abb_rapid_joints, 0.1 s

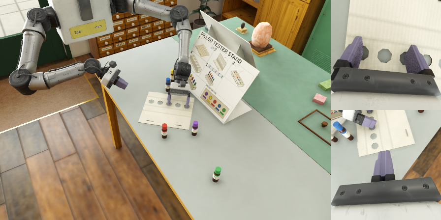R joints 66 32 -73 113 36 -50 -138, 563 2 134, 63 61 -49, 70 -72 0, 0. L joints 90 39 -116 75 -69 21 -18, 704 226 22, 53 -46 -71, -66 -75 0, 84. Torso joints 296. Base. Camera 1516 -334 986, -60 36 -72, 50 86 1
T_ROB_R: MoveAbsJ [66.2,32.2,-73.3,112.8,35.9,-50.2,-137.6], vmax, fine, tool0;
T_ROB_R: g_MoveTo 0.0;
T_ROB_L: MoveAbsJ [89.8,38.8,-115.9,74.7,-69.4,20.6,-17.6], vmax, fine, tool0;
T_ROB_L: g_MoveTo 84.0;
Set_torso [295.7];
Set_base [0.0,0.0,0.0];

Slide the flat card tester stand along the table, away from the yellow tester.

T_ROB_L: MoveAbsJ [89.9,38.8,-116.0,74.7,-69.5,20.6,-17.5], vmax, fine, tool0;
T_ROB_L: g_MoveTo 55.0;
Set_base [0.0,0.2,0.0];
